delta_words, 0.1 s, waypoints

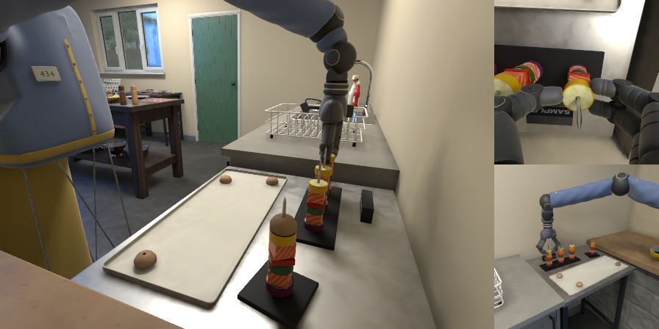R 226 228 682, -1 100 0, 37 0 93, 31, tips 0 -28 158, 15 25 160, -15 26 160. Camera 340, 0 34 94, 100 -1 0

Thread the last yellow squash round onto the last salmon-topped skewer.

R down 3 away 1 tipaway 0 close 15t500503499i500498499m500498499
